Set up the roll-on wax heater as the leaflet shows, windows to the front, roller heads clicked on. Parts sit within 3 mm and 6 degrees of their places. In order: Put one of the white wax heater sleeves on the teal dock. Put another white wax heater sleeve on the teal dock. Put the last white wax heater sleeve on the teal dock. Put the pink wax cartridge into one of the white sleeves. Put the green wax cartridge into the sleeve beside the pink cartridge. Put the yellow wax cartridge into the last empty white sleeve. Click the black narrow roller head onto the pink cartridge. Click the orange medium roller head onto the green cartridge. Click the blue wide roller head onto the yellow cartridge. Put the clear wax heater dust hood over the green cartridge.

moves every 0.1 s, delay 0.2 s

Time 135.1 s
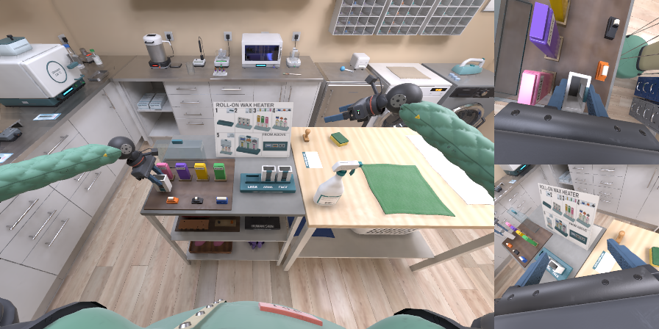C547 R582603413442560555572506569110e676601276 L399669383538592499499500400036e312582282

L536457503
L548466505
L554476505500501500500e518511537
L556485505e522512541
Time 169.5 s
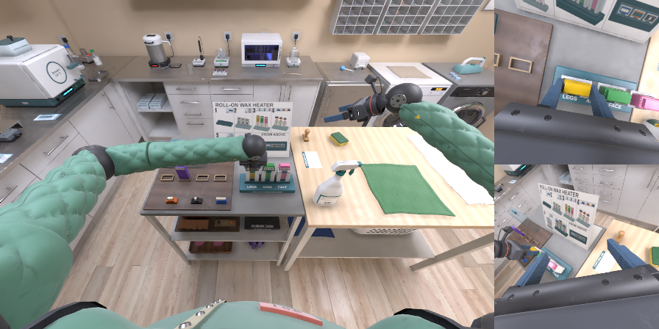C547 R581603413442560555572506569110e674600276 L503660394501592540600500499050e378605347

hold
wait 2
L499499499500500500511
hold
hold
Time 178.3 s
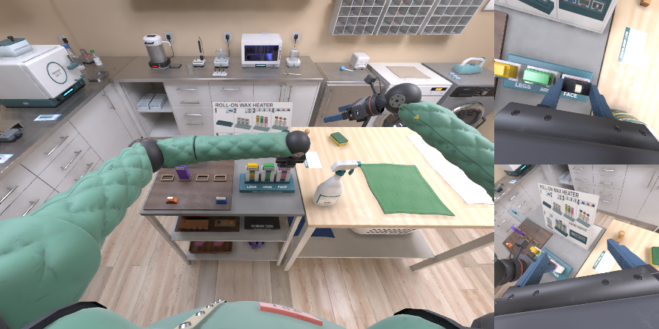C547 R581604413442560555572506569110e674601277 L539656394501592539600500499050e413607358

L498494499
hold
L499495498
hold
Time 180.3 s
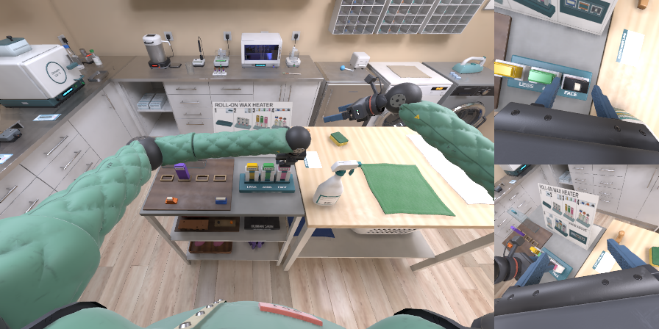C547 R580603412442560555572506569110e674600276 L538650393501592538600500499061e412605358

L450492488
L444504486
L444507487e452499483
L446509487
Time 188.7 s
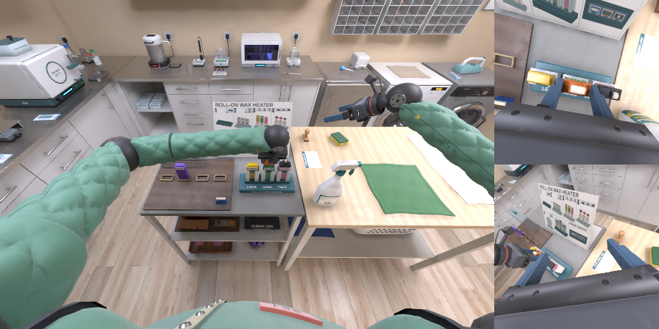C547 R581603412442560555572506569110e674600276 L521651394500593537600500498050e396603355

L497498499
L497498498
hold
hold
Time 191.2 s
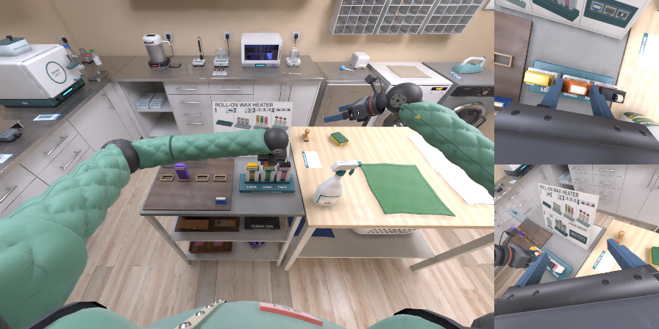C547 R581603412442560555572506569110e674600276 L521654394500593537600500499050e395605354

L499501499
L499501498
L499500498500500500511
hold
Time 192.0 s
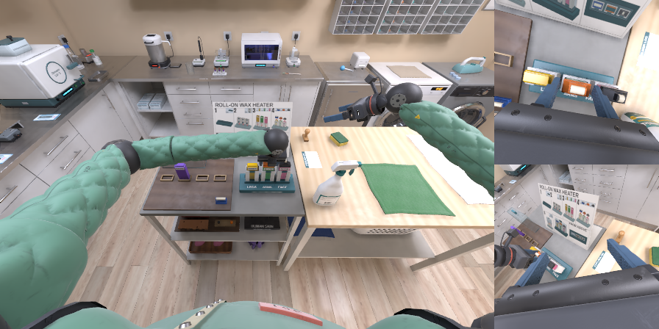C547 R581603412442560555572506569110e674600276 L521655394500593537600500499061e395605354

L498481498
L493471495
L486468491500500500509
L473480485e477490496
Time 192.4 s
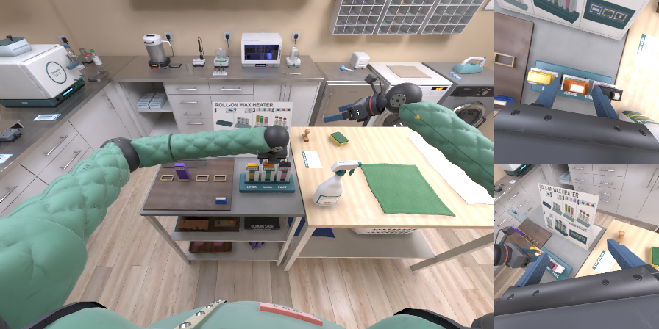C547 R581603412442560555572506569110e674600276 L520650393500593537600500499061e395604355

L461500478
L456514475
L457520475
L459523476
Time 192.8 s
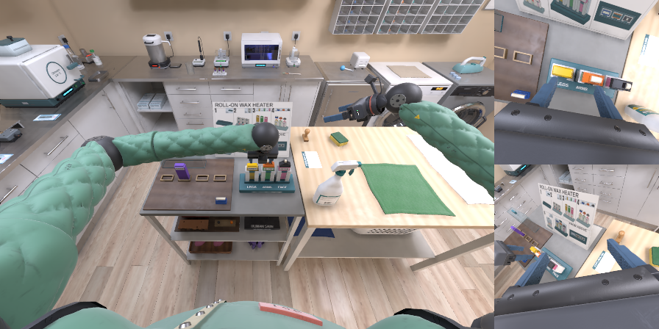C547 R580603412442560555572506569110e674600276 L508645387500593537600500499070e385600352

L460525476
L459527476500500500500e463506474
L460527477e464504473
L461526478e466504472
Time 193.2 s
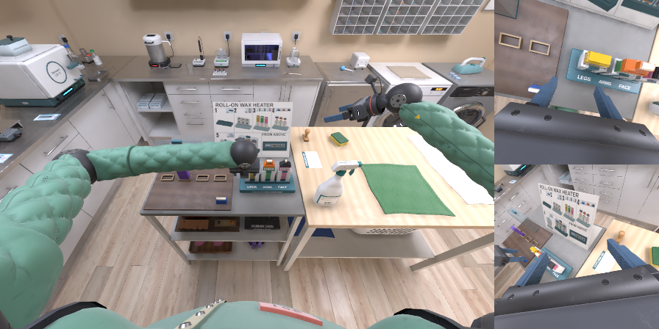C547 R581603413442560555572506569110e675600276 L492656377500593537600500499070e369604342

L461527477e467505471
L461529478e469504471
L464529480
L474524487
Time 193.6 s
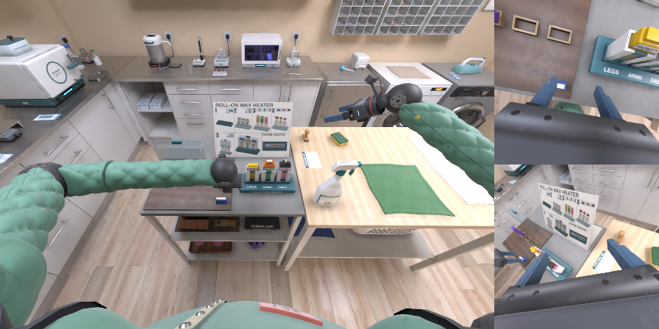C547 R581603413442560555572506569110e675600276 L476667369500593537600500499070e353605330

L485520493
L494511497
L498503499
hold
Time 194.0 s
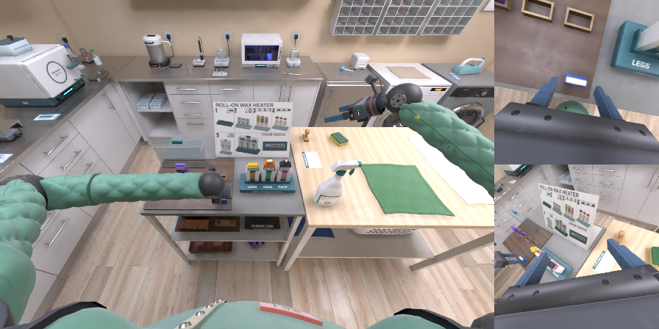C547 R582603413442560555572506569110e675601276 L467677364500593537600500499070e345607321

hold
hold
L499507501
L500517503
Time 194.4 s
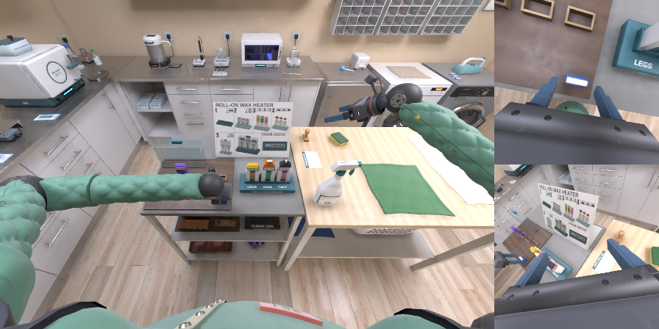C547 R581604413442560555572506569110e675601276 L467677364500593537600500499070e344607320

L500522504500501500500
L499520503e505506501
L499515502e504504502
L499508501e503503502
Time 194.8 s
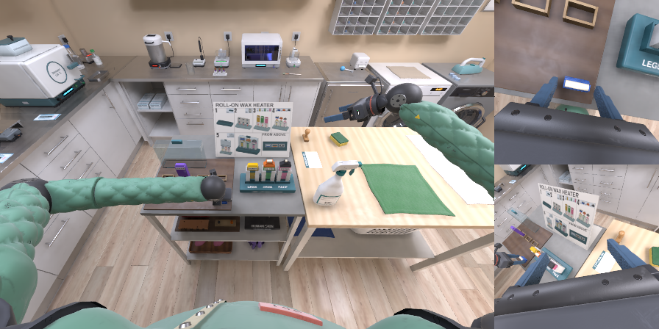C547 R581603413442560555572506569110e675601276 L467684366500593537600500498070e345610320

Le503502502
hold
L499499499501500499469
hold
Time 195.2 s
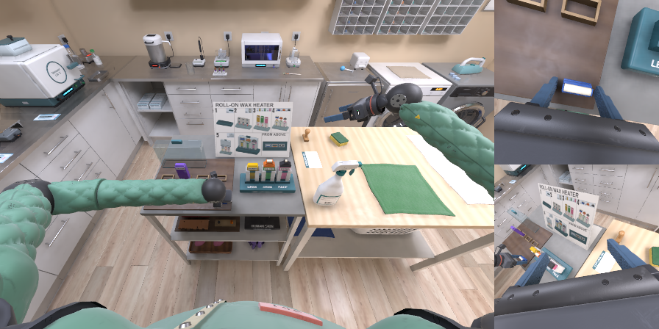C547 R581603413442560555572506569110e675601276 L467688367500593537600500498070e346611319

L499499499500500500500
hold
hold
hold
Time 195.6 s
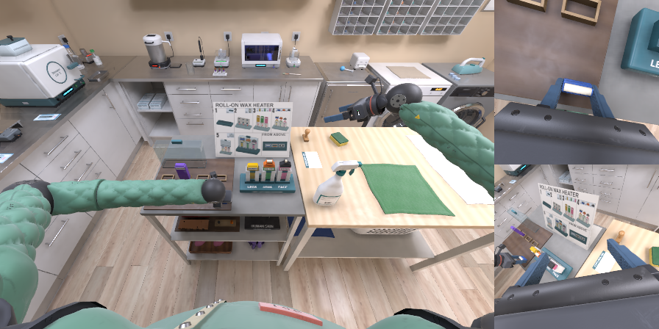C547 R581603413442560555572506569110e675601276 L467688367501593538600500498050e346611319

hold
hold
hold
L500499499
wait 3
L499490499
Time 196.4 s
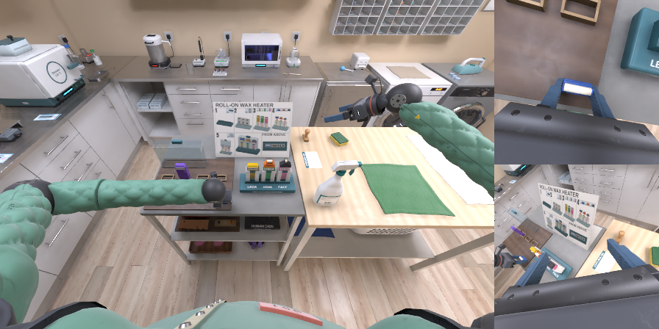C547 R581603413442560555572506569110e675601276 L467688367501593537600500498050e346611319

L500481499
L503469502
L508461506e506486516
L515455512e513485523
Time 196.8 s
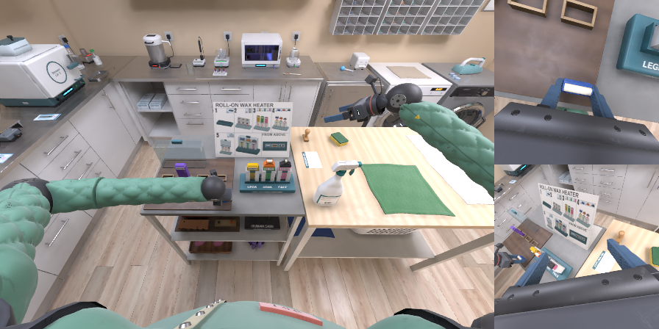C547 R581603413442560555572506569110e675600276 L468683367501593537600500498050e346610320

L521455517e520486528
L527459520e526490530
L531462524e531491532
L533467525e535492532
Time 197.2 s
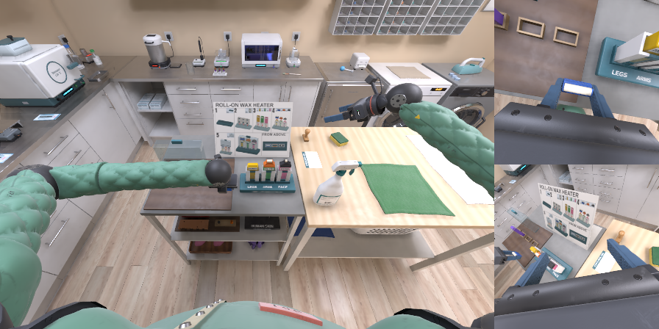C547 R582603413442560555572506569110e675600276 L475666372501593538600500498050e350604327

L535468527
L536472528
L536476528
L533486525
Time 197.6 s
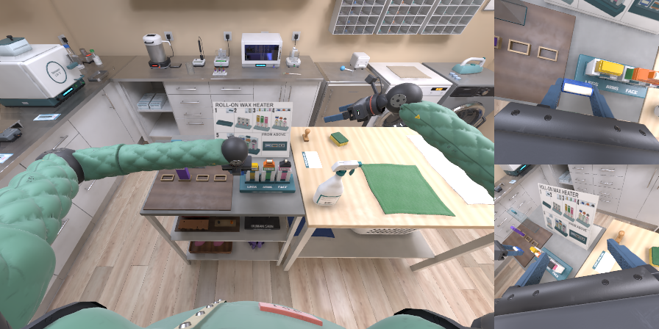C547 R581603413442560555572506569110e675600276 L489653383501593537600500498050e362600339

L527496521
L516505512
L506508504
L499507499
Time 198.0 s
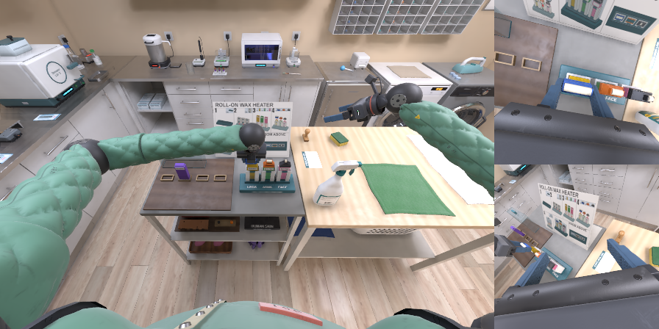C547 R581603412442560555572506569110e674600276 L502649393500593537600500498050e376600348

hold
hold
hold
hold
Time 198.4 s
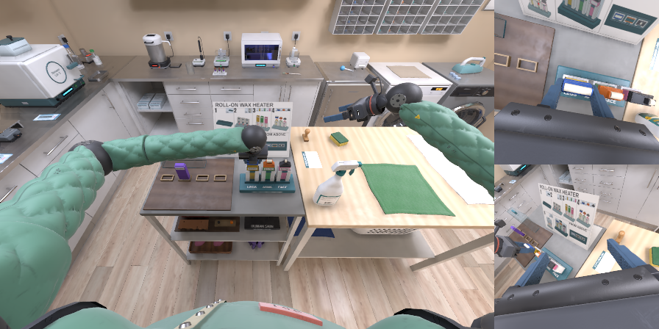C547 R581603412442560555572506569110e674600276 L502651394501593538600500498050e378601349

L499501500500499500500
L499503500
L499506499500499500500
L499506498
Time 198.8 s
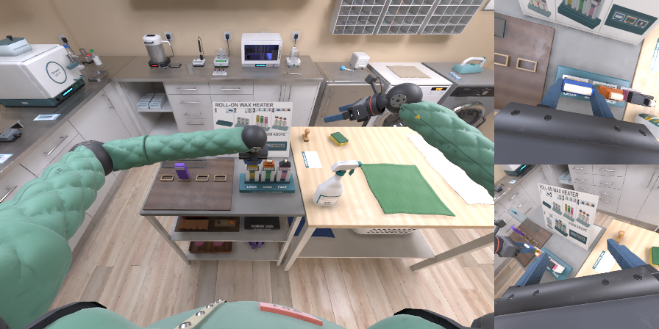C547 R581603413442560555572506569110e674600276 L502652394500593537600500499050e378601349

L499507499e504502501
L499508499e504502501
L499510499
L499512499
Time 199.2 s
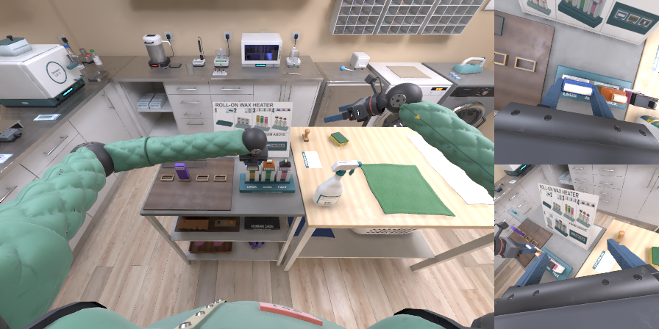C547 R581603413442560555572506569110e674600276 L503654394500593538600500500050e379602348

L498511499
L498508499
L499504499
L499501499
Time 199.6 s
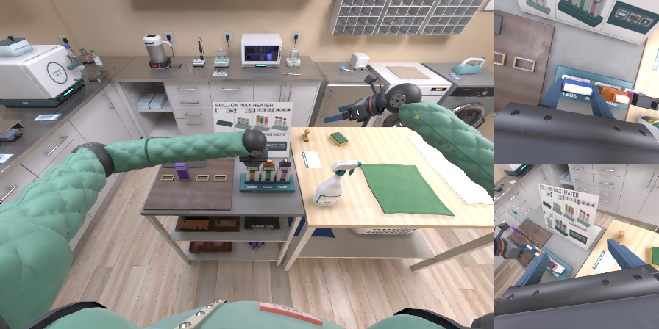C547 R581604413442560555572506569110e674601277 L503656395500592538600500499050e379603349

L499497499
L498495499
L499494499
L499495498
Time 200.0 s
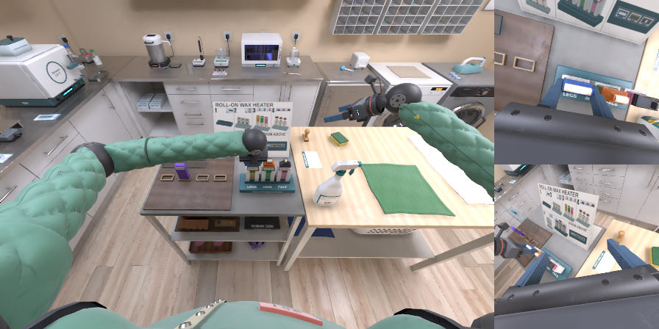C547 R581604413442560555572506569110e674601276 L503655394500593537600500499050e379603348

hold
hold
hold
hold
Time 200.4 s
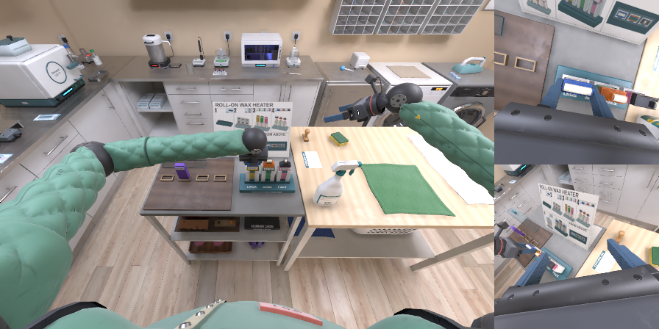C547 R581603412442560555572506569110e674600276 L503654394500593537600500499050e378602348

L499500499
L498502498
hold
L498500498500500500511
L499499499
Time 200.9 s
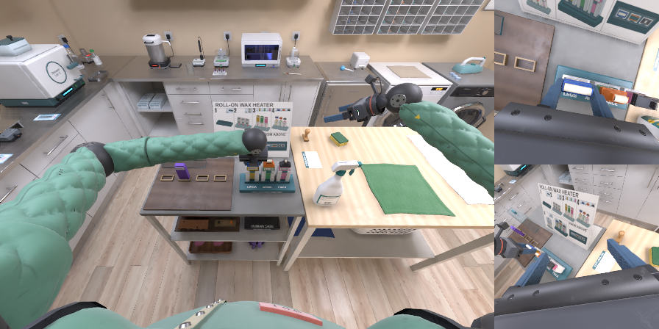C547 R581603412442560555572506569110e674600276 L502655394500593537600500499050e378602348

hold
hold
L499497499
L499488499
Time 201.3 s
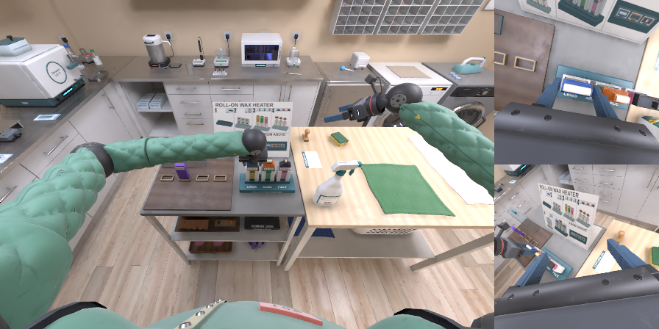C547 R581603412442560555572506569110e674600276 L502655394500593537600500499061e378603348

L497478500501501500510
L486469503
L472468506
L457476512e468481490
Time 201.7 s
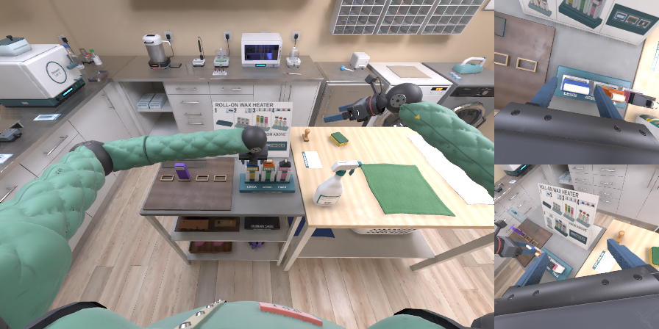C547 R581603412442560555572506569110e674600276 L502651394500593538600500499071e378601349

L448487515501499499500e463483484
L444493516
L442495517501500500500
L443497517
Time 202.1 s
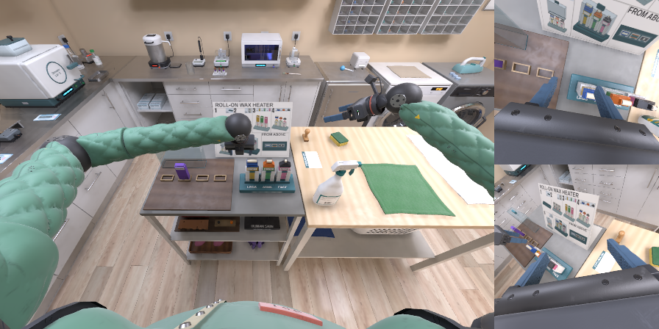C547 R581603412442560555572506569110e674600276 L487642399501592538600500499071e364593344

L444497517501500500500
L444497517e468488476
L443496517502500500500e470487476
L442496517e472489475
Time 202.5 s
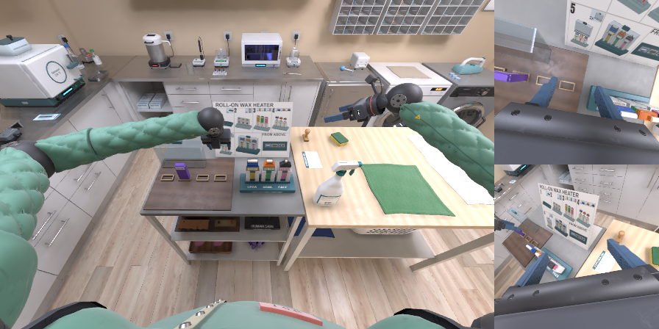C547 R581603413442560555572506569110e675600275 L464641406501592539600500499071e348589333

L442497516e475492475
L443497516501500500500e479491478
L443498517e480490479
L444499517502500500500e484493481
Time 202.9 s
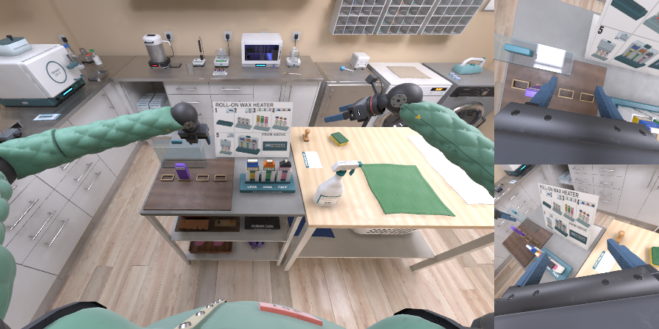C547 R582603413442560555572506569110e675600276 L441640414501591541600500499071e335583321

L446502517e486493483
L458507514e492499489
L475510509e499503497
L489508504
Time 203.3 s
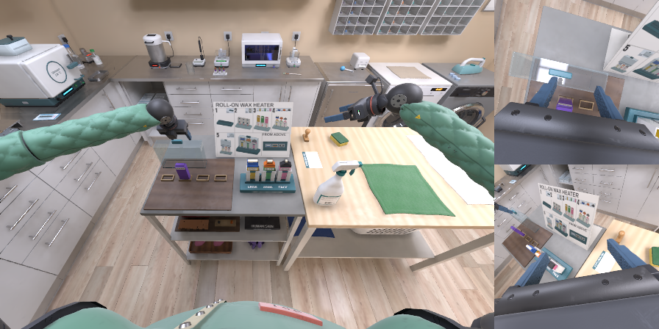C547 R582603413442560555572506569110e675600276 L418640422501591542600500499071e326579311

L497502501
hold
hold
hold
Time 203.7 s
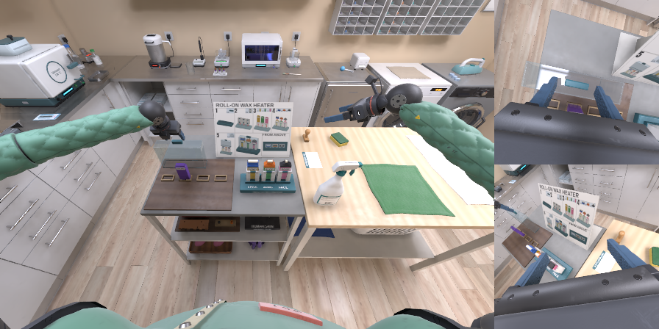C547 R582604413442560555572506569110e676600276 L412644425501590543600500499071e325579309

hold
L500504500
L501510500
L501513501
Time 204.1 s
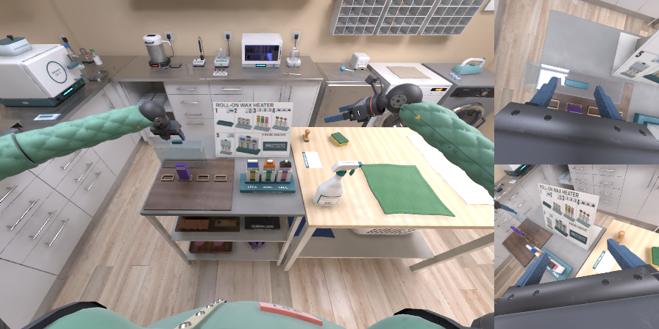C547 R582604413442560555572506569110e675600276 L412644425501590543600500499071e325579309

L501510501
L500506500
L499503499
L499500499
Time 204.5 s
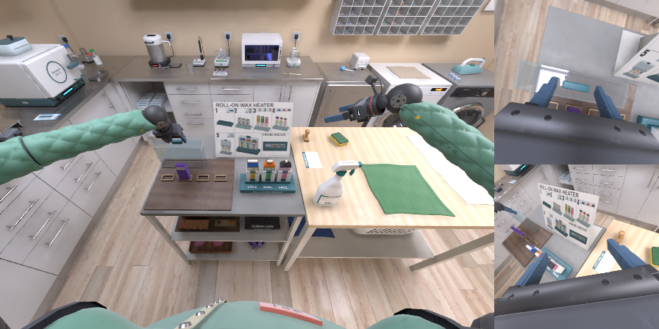C547 R582604413442560555572506569110e675600276 L412649425501590543600500499071e326581310

hold
L500499499500499500468
hold
hold
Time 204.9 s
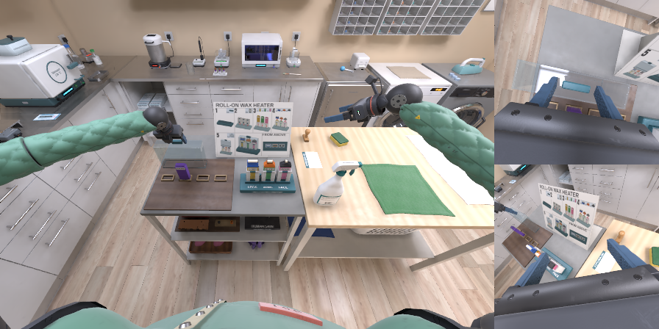C547 R582604413442560555572506569110e675600276 L412649426501590543600500499071e326582310

hold
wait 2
L500489499
L501477498
L506462497
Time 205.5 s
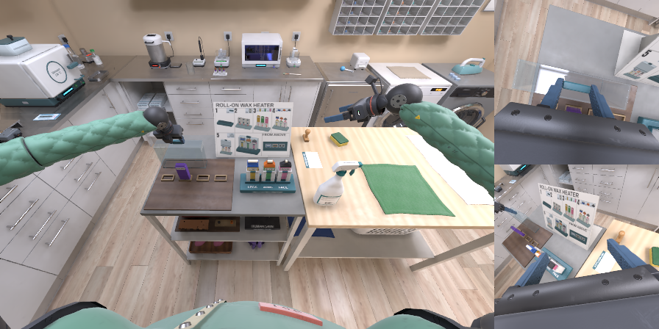C547 R582604413442560555572506569110e676600276 L412650426500590543600500500050e326582310

L513453495501501500500
L524450493e508488516
L532452490e513488522
L541456488e517491526
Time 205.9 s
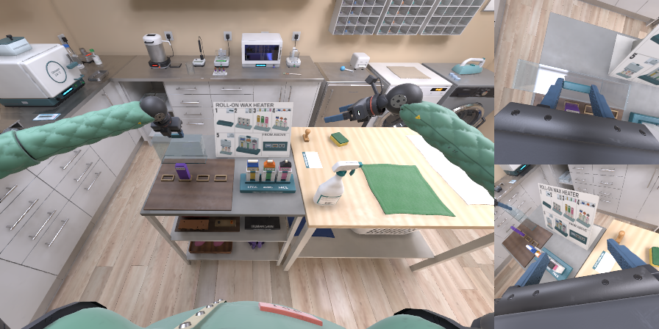C547 R582604412442560555572506569110e676600275 L415637424500590543600500499050e326578310

L545463487e520495528
L550467485500501500500e525497532
L550473484e527499532
L552475484e529499533
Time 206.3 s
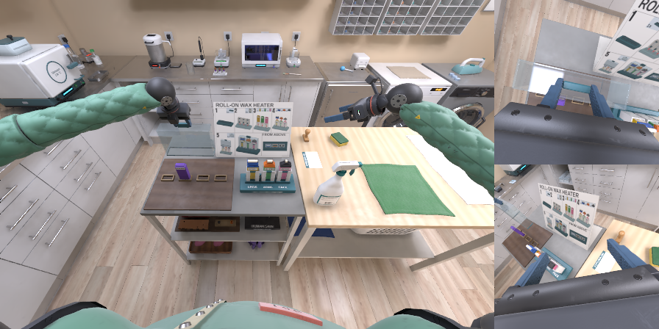C547 R582603413442560555572506569110e675600276 L430620420500590543600500499050e330573319

L553479484e532500534
L554481483e536502535
L554483483e539501535
L553486483e541501534
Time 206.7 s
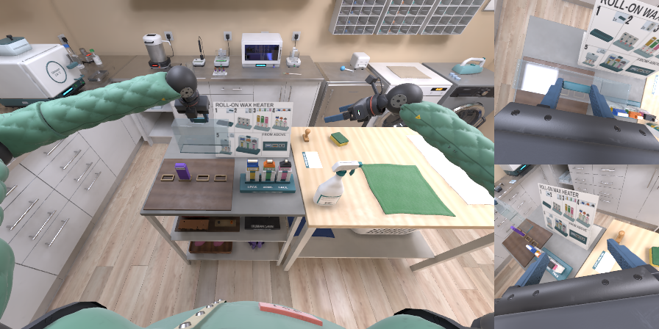C547 R582604412442560555572506569110e675600275 L451610414500590543600500498050e340572331

L554487483e542501533
L554487483e544501532
L554487482e547500531
L555488482e549500530
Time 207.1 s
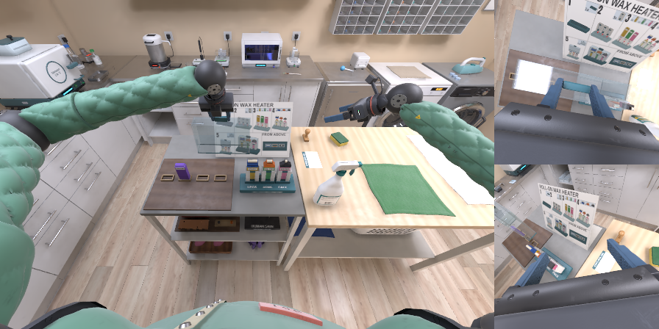C547 R581603412442560555572506569110e675600275 L474605407500590543600501498050e355572344

L554489483
L554492482
L553494482
L549499484
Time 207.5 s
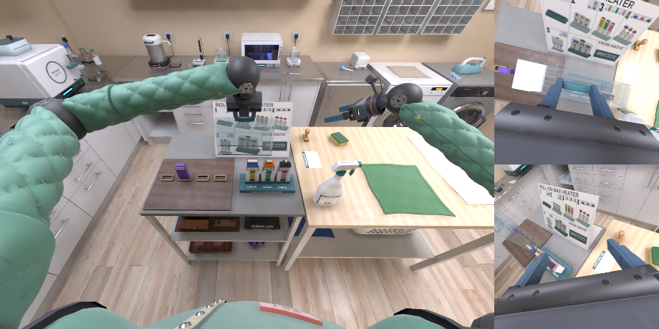C547 R581603412442560555572506569110e675600275 L497600401500590543600501498050e374571356

L540503487
L525508491
L512510494
L501507497
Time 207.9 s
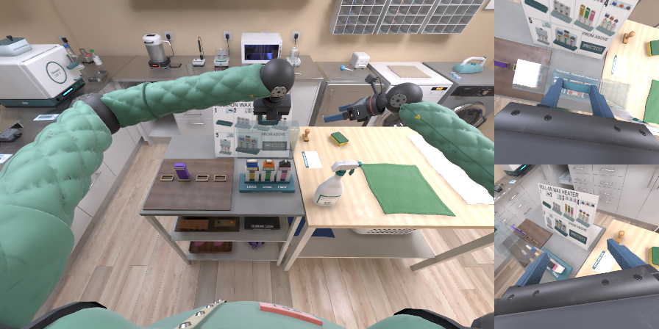C547 R581603412442560555572506569110e674600275 L517601395500590543600501498050e393572363

hold
hold
hold
hold
